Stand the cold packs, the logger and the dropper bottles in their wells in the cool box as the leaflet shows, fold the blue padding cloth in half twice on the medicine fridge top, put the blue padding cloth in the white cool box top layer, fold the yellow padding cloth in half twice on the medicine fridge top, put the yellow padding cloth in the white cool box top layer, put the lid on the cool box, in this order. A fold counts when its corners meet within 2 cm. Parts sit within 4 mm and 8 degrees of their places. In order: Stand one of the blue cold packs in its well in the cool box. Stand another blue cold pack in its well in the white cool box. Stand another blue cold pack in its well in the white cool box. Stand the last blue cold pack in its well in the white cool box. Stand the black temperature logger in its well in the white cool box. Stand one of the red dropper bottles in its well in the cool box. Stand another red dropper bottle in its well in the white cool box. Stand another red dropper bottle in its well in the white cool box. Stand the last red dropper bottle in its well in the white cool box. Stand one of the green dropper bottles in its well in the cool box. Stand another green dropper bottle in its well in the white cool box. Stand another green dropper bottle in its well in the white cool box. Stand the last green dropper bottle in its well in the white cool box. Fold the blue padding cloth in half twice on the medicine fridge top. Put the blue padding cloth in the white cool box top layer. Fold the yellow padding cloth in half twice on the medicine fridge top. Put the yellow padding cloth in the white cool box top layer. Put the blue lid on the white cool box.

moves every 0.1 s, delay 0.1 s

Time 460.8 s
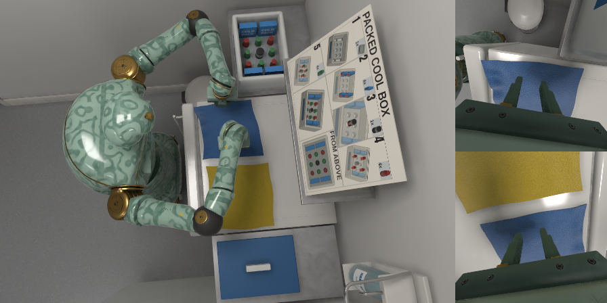C578 R502808316501600500401501490035e482743247 L493807361499600500600501503034e469768427

R496500500 L503502499500493500500
R497500500 L502501499
hold
hold
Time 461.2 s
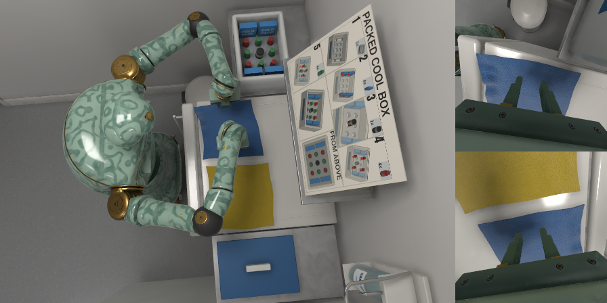C578 R501808316501600500401501490035e482743247 L495808361499600500599501512034e469769426

hold
R499502500500499500500 L499502500
R500506500 L499506500500499500500
R500509500500498501500 L499510499
R500511501500498501500 L499511499500498499500
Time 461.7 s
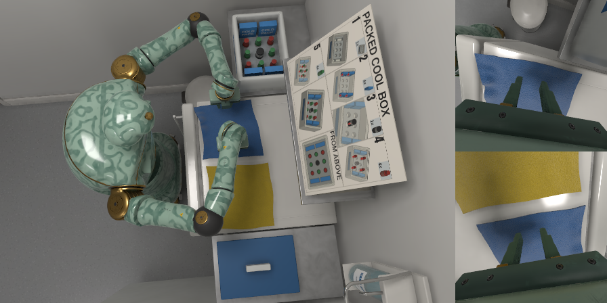C578 R501809316500600500401500489035e483744247 L495810361499600500599500512034e469770426

R500512501500497500500 L499512499500498499500
R500512500 L499512499500498500500
R500511500500498500500 L499511499
R500509500 L499510499500499500500
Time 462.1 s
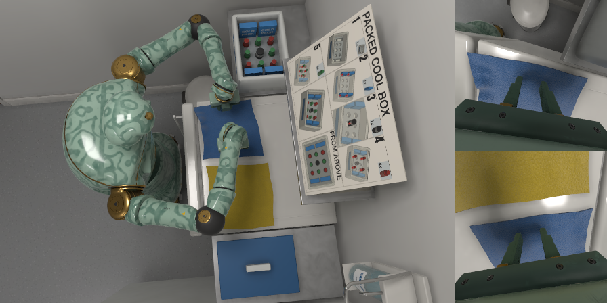C578 R502814317500600500401500485035e484746247 L495814361500600500599500515034e469773426

R500507500500499500500 L499507500
R499504500500499500500 L499504500499499499500
R499502500
L500500500500500500500
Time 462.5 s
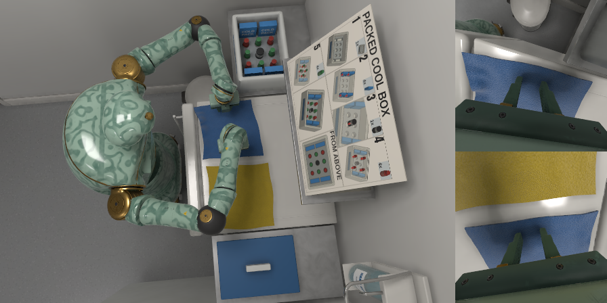C578 R502817317499600500401499483035e485748247 L494818361500600500599500516034e469776427

hold
hold
hold
R499500500 L499501500
R500501500 L499502499
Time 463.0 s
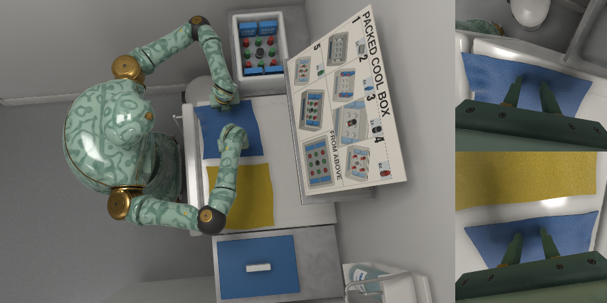C578 R502817317499600500401499483035e485748248 L494818361500600500599500516034e469776427

R500502500 L499502500
R499502500 L499502500
R499503500 L500502500
L500502500
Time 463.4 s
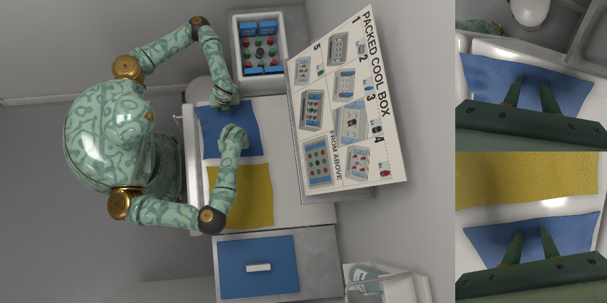C578 R502818317499600500401499483035e485749248 L494819361500600500599500516034e469777427

R499502500 L499502500
R499502500 L499503500
hold
R500502500500500500493 L499502500500500500493
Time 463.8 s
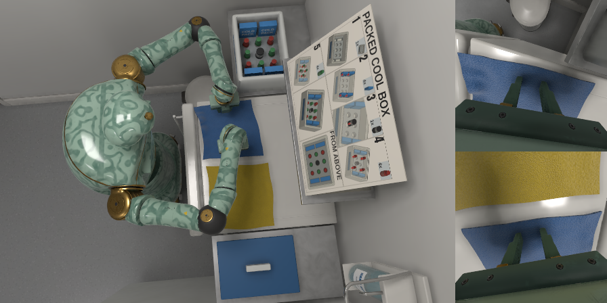C578 R502819317500600500401500483034e485749248 L494820360501600500599500516034e469777427

hold
hold
L500502500
R499502500500500500495 L500502500500500500495
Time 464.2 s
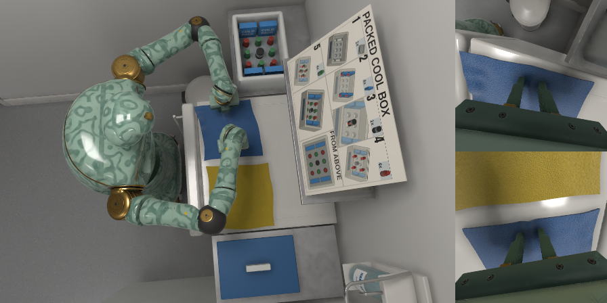C578 R502819317500600500401500483028e485749248 L494820360501600500599499516027e469777427

hold
R500502500500500500495 L500502500500500500495
hold
R500502499500500500494 L499502500500500501494
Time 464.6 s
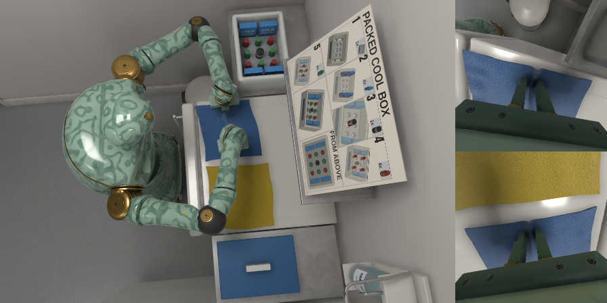C578 R502819317500600500401500484018e485749248 L494820360501600500599499516018e469777427

hold
R500502500500500500494 L500502500500500500493
R500502500500500500494 L500502500500500500493
hold
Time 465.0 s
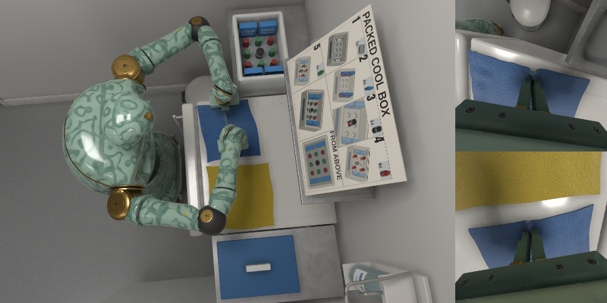C578 R502819317500600500401500483006e485749247 L494820360500600500599500516005e469777427

hold
hold
L500502500500500500490
hold
R499503500
hold
R499502500 L500503500
hold
L500502500
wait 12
R500503500
hold
R499502500
L500503500
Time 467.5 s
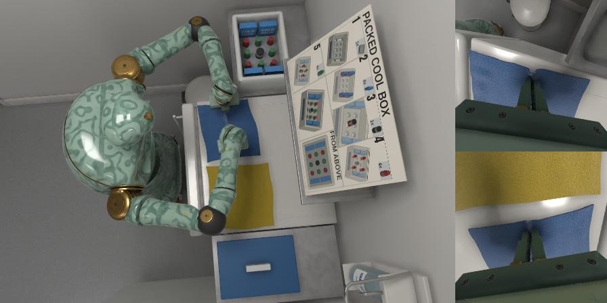C578 R502819317500600500401500483006e485749247 L494820360500600500599500516004e469777427

hold
hold
L500502500
R500503500
hold
R499502500
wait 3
L500503500
hold
R500503500 L500502500
hold
hold
R500502500
hold
L500503500
hold
L500502500
hold
R499503500
hold
R500502500
L500503500
hold
hold
R499502500500500501497
hold
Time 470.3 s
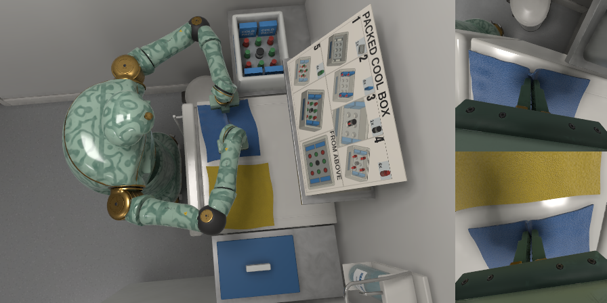C578 R502819317500600500401500483006e485749247 L494820360500600500599500516004e469777427

hold
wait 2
R500496500 L500496500
R500488500 L500488500500499500500
R501478500 L501478500
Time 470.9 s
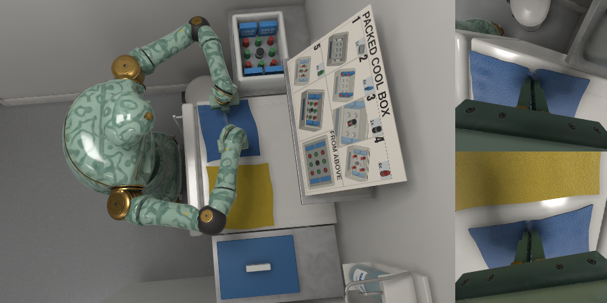C578 R502819317500600500401500484004e485749247 L494820360500600500599500516004e469777427

R502471500499500499500 L502472500
R504470500499501499500 L505470500500501500500
R506471500500502500500 L509471501
R508472500500502500500 L512472500500502500500
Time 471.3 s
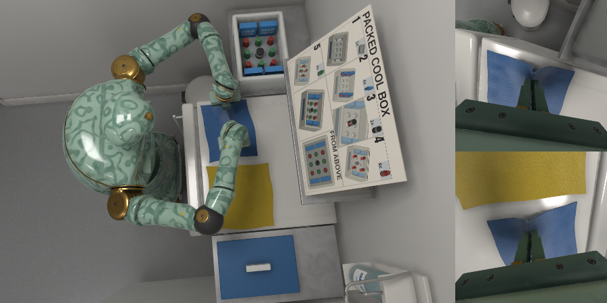C578 R503808317500600500401500484004e483743248 L496809361500600500599500516004e470770426

R511473500500502500500 L514473500500502500500
R514476500500502500500 L518476501500502500500
R517480500500502500500 L521480501500502500500
R521483501500502499500 L525483501500502500500
